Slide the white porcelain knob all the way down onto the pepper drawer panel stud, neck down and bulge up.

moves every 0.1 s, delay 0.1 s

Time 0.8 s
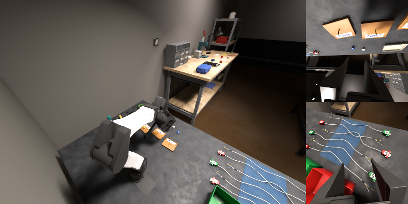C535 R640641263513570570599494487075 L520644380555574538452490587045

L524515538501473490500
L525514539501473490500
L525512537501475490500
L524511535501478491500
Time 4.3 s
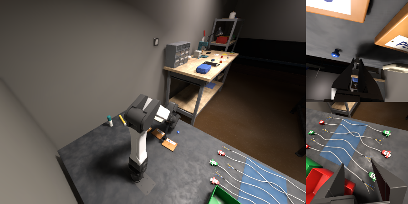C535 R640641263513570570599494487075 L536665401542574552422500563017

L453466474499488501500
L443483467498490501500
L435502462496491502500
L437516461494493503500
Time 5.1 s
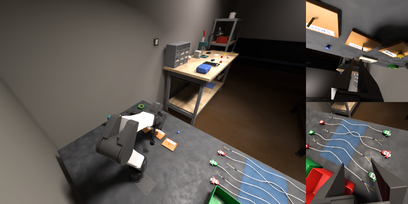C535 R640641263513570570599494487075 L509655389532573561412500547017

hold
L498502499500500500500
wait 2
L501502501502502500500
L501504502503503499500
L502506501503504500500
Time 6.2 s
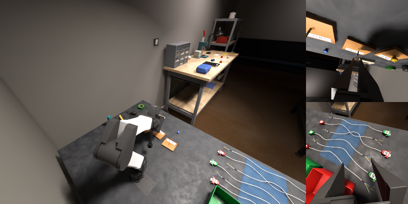C535 R640641263513570570599494487075 L507658387532572561412499547017

L500500500
L501499501501500499500
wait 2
L500501500500500500500
L500503500499500500500
L500503501
L501503502
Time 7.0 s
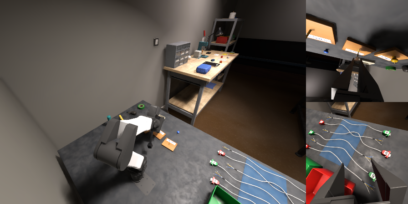C535 R640641263513570570599494487075 L507658387532572561412499548017

hold
hold
hold
hold
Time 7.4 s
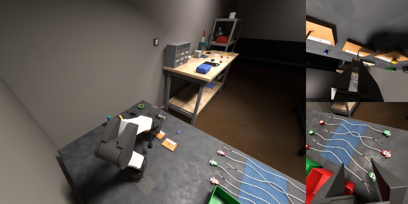C535 R640641263513570570599494487075 L507659387532573560412500548017

L501504504502500499500
L502509504503500499500
L502514504
L500518501
L499517499500500500500
L499512499500500500500
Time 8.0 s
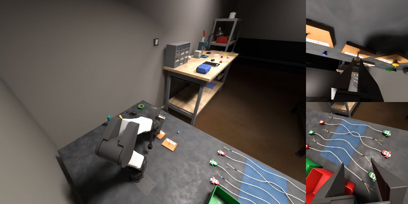C535 R640641263513570570599494487075 L507662387532572561412499548017

L500506500
L500502501
hold
hold
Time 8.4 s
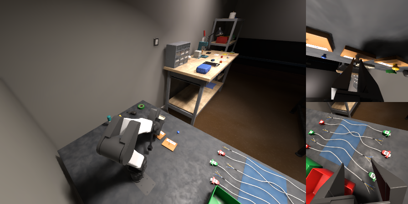C535 R640641263513570570599494487075 L507664387532572561412499548017

L500503500
L500505500
L500506499
hold
L499504499
L499502499
L499501499
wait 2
L500501499499500500515
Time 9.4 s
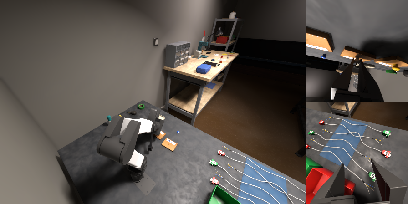C535 R640641263513570570599494487075 L507664387532572561412499548017

hold
hold
hold
L498496496498500501522
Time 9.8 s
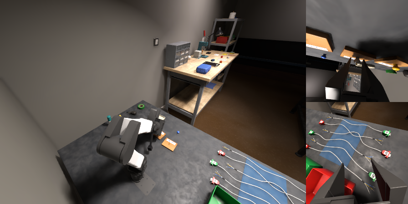C535 R640641263513570570599494487075 L507664387532572561412499548032

L496487491496500501500
L494476487495501502515
L494464487496501502500
L494458488497501501507
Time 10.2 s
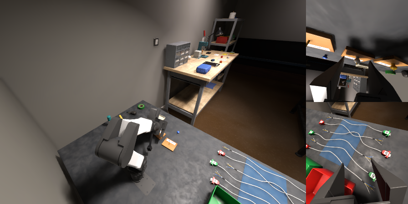C535 R640641263513570570599494487075 L506662385532574559412500547068

L494460486498501501500
L493466487498501501500
L495471492500501500500
L497477498501501499500
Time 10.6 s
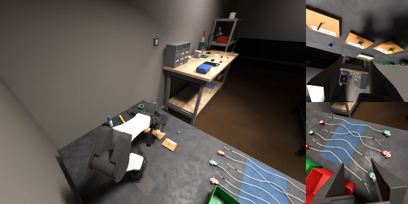C535 R640641263513570570599494487075 L506649384532572561412499548075

L498485500
hold
hold
L500494500501501500500
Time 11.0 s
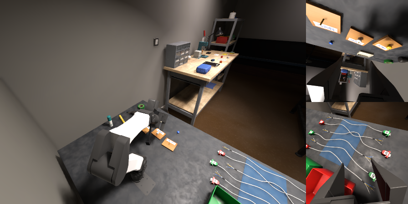C535 R640641263513570570599494487075 L505646384533572561412499548075

hold
L500493501
hold
hold
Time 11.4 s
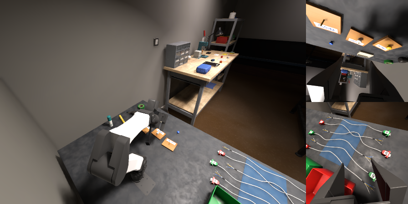C535 R640641263513570570599494487075 L505646384533572561412500548075

hold
hold
hold
hold
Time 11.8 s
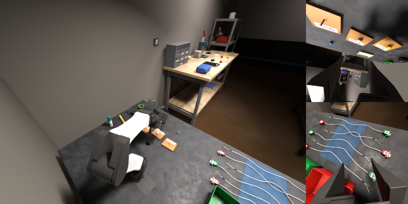C535 R640641263513570570599494487075 L505646384533572561412499548075

done
